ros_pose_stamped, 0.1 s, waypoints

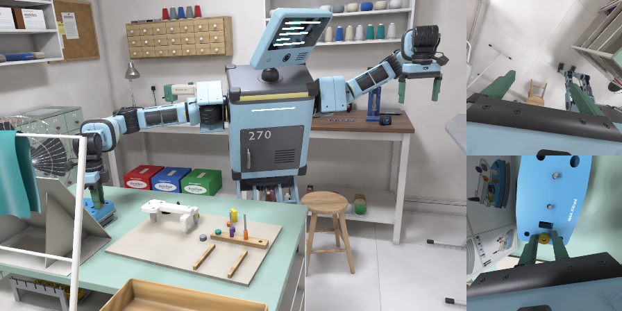R 403 -640 962, 0 1 -100, -100 4 0, 28. L 315 485 1226, 0 0 -100, 0 -100 0, 110. Base. Camera 1521 -241 1460, -95 5 -31, 7 100 -5
right_pose: {position: {x: 0.4027, y: -0.6401, z: 0.9616}, orientation: {x: -0.692, y: 0.722, z: 0.001, w: 0.003}}
right_gripper: {position: 0.0285}
left_pose: {position: {x: 0.3152, y: 0.4848, z: 1.2259}, orientation: {x: 1.000, y: 0.001, z: 0.002, w: 0.000}}
left_gripper: {position: 0.1100}
base: {forward: 0.0000, left: 0.0000, turn_left: 0.000}

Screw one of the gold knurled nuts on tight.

right_pose: {position: {x: 0.4025, y: -0.6402, z: 0.9620}, orientation: {x: -0.946, y: 0.323, z: -0.002, w: 0.004}}
left_pose: {position: {x: 0.3152, y: 0.4848, z: 1.2257}, orientation: {x: 1.000, y: 0.001, z: 0.001, w: -0.001}}
base: {forward: -0.0001, left: 0.0004, turn_left: 0.000}
